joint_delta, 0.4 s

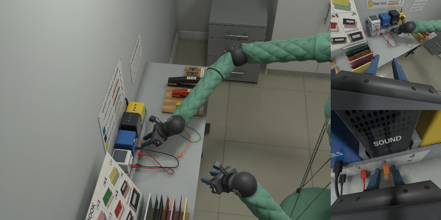R joints 69 19 -90 78 -155 63 78, 992 25 47, 73 -3 -69, -4 -100 1, 31. L joints 12 47 10 126 -105 80 -12, 674 391 313, 58 -53 -62, -67 -74 0, 36. Torso joints 733. Base. Camera 676 1387 1724, 11 -68 -72, -99 -12 -3

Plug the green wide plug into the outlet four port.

R503509503522500515505500 L501500499500500500500500 B500500500
